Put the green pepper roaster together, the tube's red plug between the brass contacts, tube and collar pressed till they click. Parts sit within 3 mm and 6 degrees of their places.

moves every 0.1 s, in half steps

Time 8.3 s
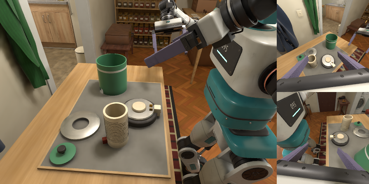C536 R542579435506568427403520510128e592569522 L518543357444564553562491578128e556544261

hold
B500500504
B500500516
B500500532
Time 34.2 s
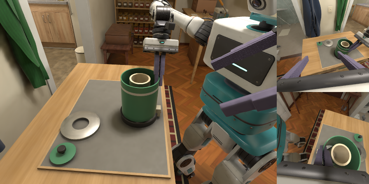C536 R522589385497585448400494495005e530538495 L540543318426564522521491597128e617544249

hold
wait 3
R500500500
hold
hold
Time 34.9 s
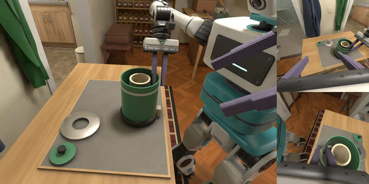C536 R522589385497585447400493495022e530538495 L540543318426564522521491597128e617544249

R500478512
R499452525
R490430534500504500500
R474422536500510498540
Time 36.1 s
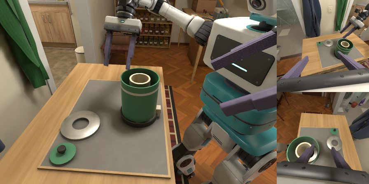C536 R479572389484584449403497526074e524532488 L540543318426564522521491597128e617544249

R391530487498520500500e468494459
R394538488498522500500
R400550489498522502500
R406562488498522502500
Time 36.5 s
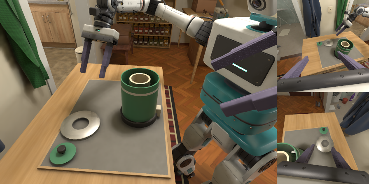C536 R458579387478584451408498538074e517532479 L540543318426564522521491597128e617544249

R416574490498522500500
R431586491498522500500
R450594496496522503500
R467594496496520503500e487524486
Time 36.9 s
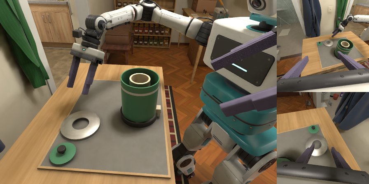C536 R440599385469583454416499555074e511538472 L540543318426564522521491597128e617544249

R481582498498516500500
R490568500498512500500
R496552501498510500500
R500534500500506500500
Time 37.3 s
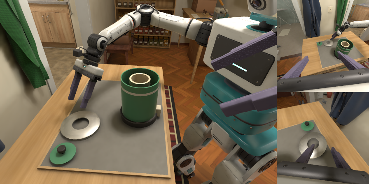C536 R437614385465583456422500563074e509542469 L540543318426564522521491597128e617544249

R502516500
R500506500500502500500
hold
hold
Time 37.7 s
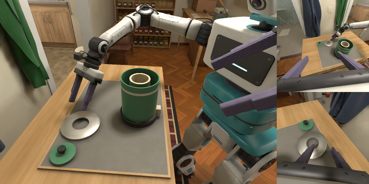C536 R438616385464583457423500564074e509543469 L540543318426564522521491597128e617544249

R494518489
R486536480
R481546477
R479544478
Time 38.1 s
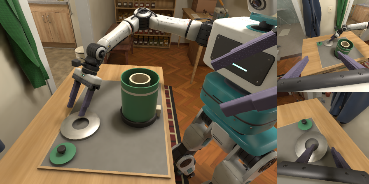C536 R435622382464583457423500564074e507546464 L540543318426564522521491597128e617544249

R484534481
R489522486500500502460
R495510493500500502460
R498504498500500500460
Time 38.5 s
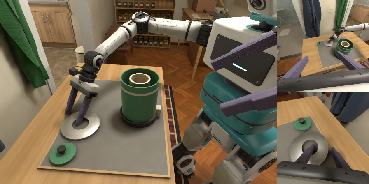C536 R432628378464583457423500564074e505549460 L540543318426564522521491597128e617544249

hold
R500502500500500500460
R502502500500500500490
R500502500500500500490
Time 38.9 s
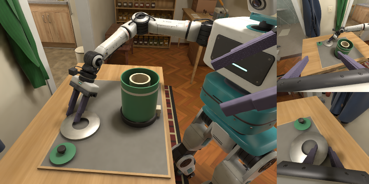C536 R432629378464583457423500564047e505549460 L540543318426564522522491597128e617544249

R500502500500500500490
hold
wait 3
R500480500500498500500
R500454498500496500500
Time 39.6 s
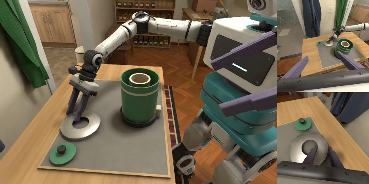C536 R432626378464583457422500563047e505549460 L540543318426564522521491597128e617544249

R499422494500490500500e505468505
R503404493500486500500
R509396492500484500500
R517396491500484500500
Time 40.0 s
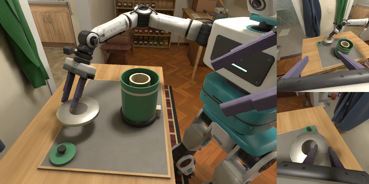C536 R433608377468583454417499556047e506542461 L540543318426564522521491597128e617544249

R527398491500484500500
R537402491500484498500
R551410490500484498500
R564418492498482500500
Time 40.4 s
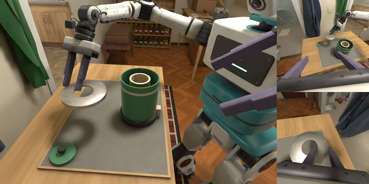C536 R443584374475583450410499543047e509535464 L540543318426564522522491597128e617544249

R575428496498482500500e520470529
R586438499500482498500e523474532
R593452508500482498500e527484542
R597466518500482498500
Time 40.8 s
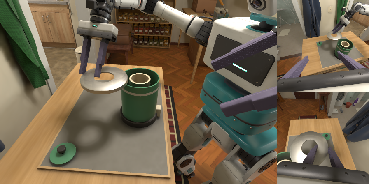C536 R463571376482583447405499531047e514529472 L540543318426564523522491597128e617544249

R598478530500482498500
R595488538500484498500
R585498540500484498500
R573506541502486498500
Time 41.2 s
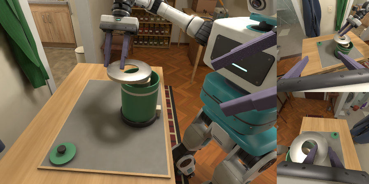C536 R482569384488583445402499519047e522532485 L540543318426564523522491597128e617544249

R558516534502488498500
R542524526500490498500
R523526516500494498500
R509522506500496498500e508504509
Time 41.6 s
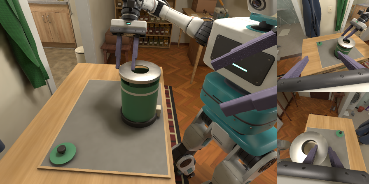C536 R490573389492583444401499513047e526537492 L540543318426564522522491597128e617544249

R504514499
hold
hold
hold
R498510500500500498500
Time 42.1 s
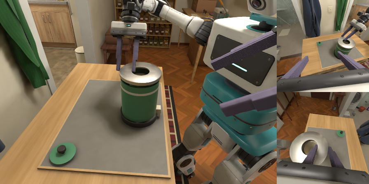C536 R490575389493583444401500512047e527537492 L540543318426564522521491597128e617544249

R498520498
R498520498
R500516500
R500516500
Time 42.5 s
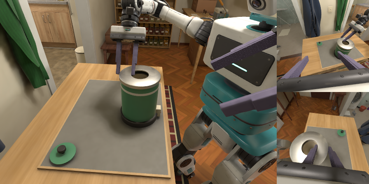C536 R490579388493583444401500512047e527538492 L540543318426564522521491597128e617544249

R500514500
hold
R500504500
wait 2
R500514500
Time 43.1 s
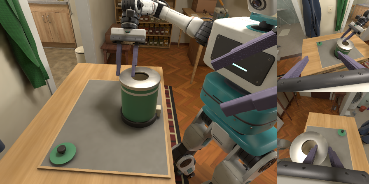C536 R490581388493583444401500512047e527539492 L540543318426564522522491597128e617544249

R500522500
R500528500
R500534500
R500536500
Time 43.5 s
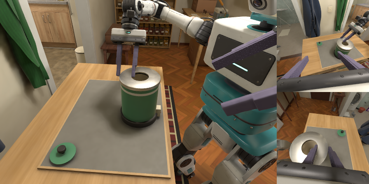C536 R490581388493581442401500512047e527540493 L541543319426563522522491597128e617544249

R500540500
hold
hold
R500526500
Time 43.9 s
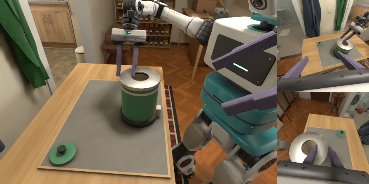C536 R490581388492581441401500512047e528540494 L541543319426563522521491597128e617544249

R500512500
R500504500
R500498500
R500496500
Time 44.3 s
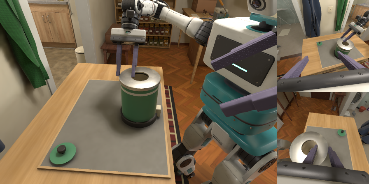C536 R490581388493582444401500512047e527540493 L540543318426564522521491597128e617544249

hold
hold
R500498500500500500519
hold
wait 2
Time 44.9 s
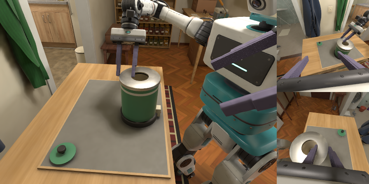C536 R490581388493583444401500512047e527539493 L540543318426564522521491597128e617544249

hold
R502502502
hold
hold
hold
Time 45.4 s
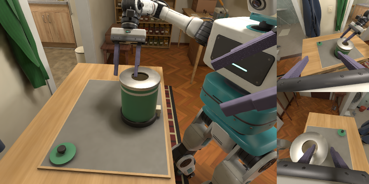C536 R490581388493583444401500512066e527539493 L540543318426564522521491597128e617544249

R497480515
R491460524500502500500
R465454507500508500500
R437462480500514500496e472466463
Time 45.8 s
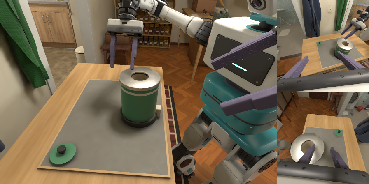C536 R485573390491582444401500516066e527538492 L540543319426564522521491597128e617544249

R420478457500518500500e461460445
R415494443500518500500e457468437
R418506437500518500500
R421510432500520502500
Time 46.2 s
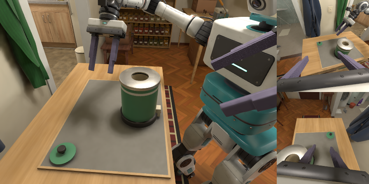C536 R469571379485583446404501527062e517530478 L540543318426564522521491597128e617544249

R426516427498520502500
R434522423498520502500
R439530420498520502500
R447538419498520502500e474496418
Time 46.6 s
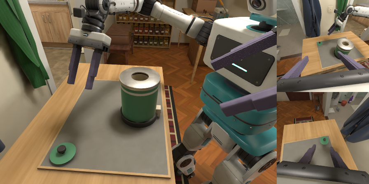C536 R452577360476583449410501543062e509528460 L540543318426564522521491597128e617544249

R456550421498520502500e478500419
R461560428498520502500
R467574437498518502500
R473584448498518502500
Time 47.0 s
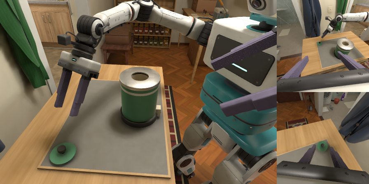C536 R444591345469582452417500555062e505531443 L540543318426564522521491597128e617544249

R482588463498518502500
R489586478500518502500
R494574489500514500500
R497560496498510500500
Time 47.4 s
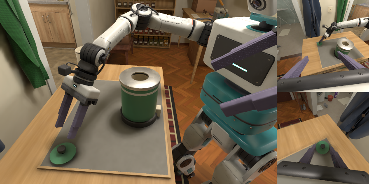C536 R442608341463582456424500565062e503537435 L540543318426564522521491597128e617544249

R498544500498508502500
R500530500500506500500
R500516500
hold
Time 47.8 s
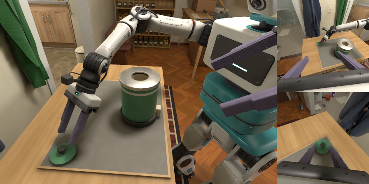C536 R442614341461582458426500568062e503539433 L540543318426564522521491597128e617544249

hold
hold
R493516493
R485534485
R482542479
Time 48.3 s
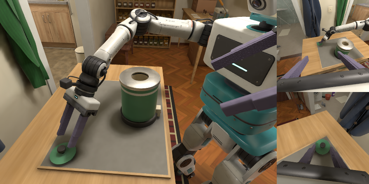C536 R441616340461582458426500568062e502542431 L540543318426564522521491597128e617544249

R482540479500500502460
R485532485500500502460
R490522490500500500460
R495510495500500500460
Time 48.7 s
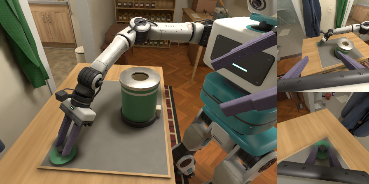C536 R437625336461582458426500567028e502548425 L540543318426564522521491597128e617544249

R498504498500500502472
hold
R500504500500500500500
hold
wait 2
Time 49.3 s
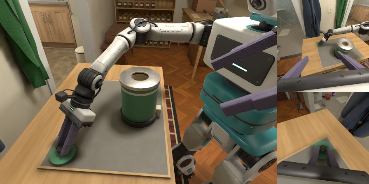C536 R437625336461582458426500568027e502548425 L540543318426564522522491597128e617544249

R500480500500498500500
R500454502500496500500e502470510
R503420504500492500500
R509402506500486500500
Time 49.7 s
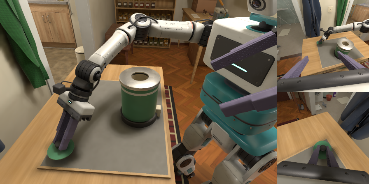C536 R437615336462582456424499565027e503543427 L540543318426564522521491597128e617544249

R516396511500484500500
R524398518500484498500
R533402524500484500500
R543408532500482500500
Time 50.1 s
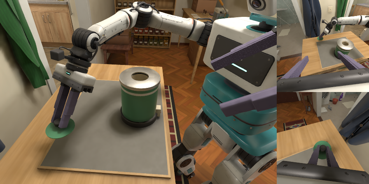C536 R442593340468582452417499555027e504534436 L540543318426564523522491597128e617544249

R555418540500482498500
R563430549500484498500
R570442554500484500500
R576450556500484500500e526478579
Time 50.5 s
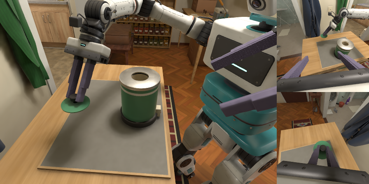C536 R454578348473581448411500545027e508527452 L540543318426564523522491597128e617544249

R581462561502484498500e528484578
R584472563502482498500e530496580
R584478565500482498500e532506579
R586486565500484498500e535512577
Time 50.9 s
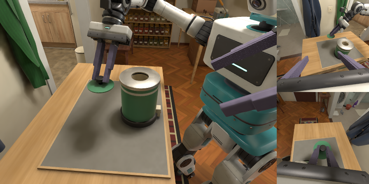C536 R474569364481581445405499532027e514525470 L540543318426564523522491597128e617544249

R586492567502484498500
R586496565502482498500
R579498560500484498500
R570504554500486498500
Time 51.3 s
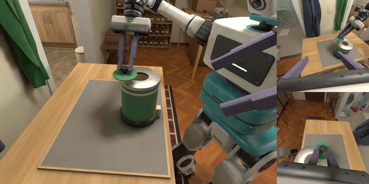C536 R492568378488581443402499520027e523531486 L540543318426564523522491597128e617544249

R558506544502488500500
R545510534502492500500
R531514522502494498500
R519514515500494498500
